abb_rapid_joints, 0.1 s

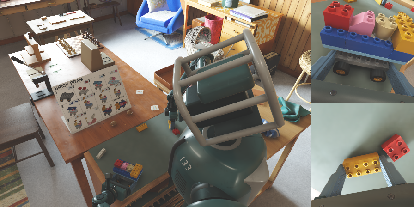R joints 37 99 -102 91 -74 26 -28, 154 -601 32, 1 0 -100, -14 99 0, 63. L joints 43 -3 -81 46 122 -50 80, 369 -193 39, -31 -85 -44, -94 34 1, 95. Torso joints 460. Base. Camera 169 450 1055, 6 -77 -64, -100 -7 -1
T_ROB_R: MoveAbsJ [37.2,99.0,-102.2,90.6,-74.0,25.8,-27.9], vmax, fine, tool0;
T_ROB_R: g_MoveTo 63.0;
T_ROB_L: MoveAbsJ [43.3,-3.1,-80.8,45.5,122.3,-50.4,80.1], vmax, fine, tool0;
T_ROB_L: g_MoveTo 94.8;
Set_torso [460.4];
Set_base [0.0,0.0,0.0];

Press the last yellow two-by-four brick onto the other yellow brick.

T_ROB_R: MoveAbsJ [37.3,99.2,-102.0,90.7,-74.1,25.9,-27.9], vmax, fine, tool0;
T_ROB_R: g_MoveTo 53.6;
T_ROB_L: MoveAbsJ [43.2,-3.3,-81.0,45.1,122.1,-50.3,80.1], vmax, fine, tool0;
T_ROB_L: g_MoveTo 83.0;
